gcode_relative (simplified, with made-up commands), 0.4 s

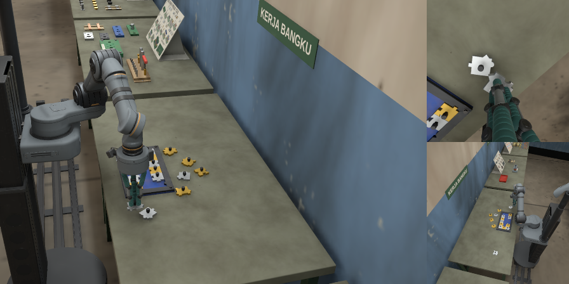R 326 -341 66, 1 0 -100, 0 -100 0, 12. Base. Camera 218 -1612 1074, 24 82 -52, 97 -24 6

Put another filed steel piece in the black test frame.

G91 G1 X16.0 Y101.8 Z0.8 A-0.2 B0.7 C-32.2 S0.0
